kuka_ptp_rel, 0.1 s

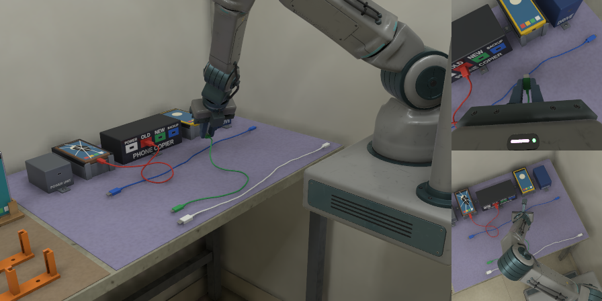R joints -52 50 -44 118 102 9 129, 592 81 65, 49 -20 -85, -39 -92 -1, 15. Torso joints 545. Camera -340 937 537, 65 -65 -38, -71 -70 -2

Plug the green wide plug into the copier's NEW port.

PTP_REL {A1 -0.32, A2 0.89, A3 -0.60, A4 -1.66, A5 1.08, A6 2.00, A7 -3.25}
GRIP(0.0)
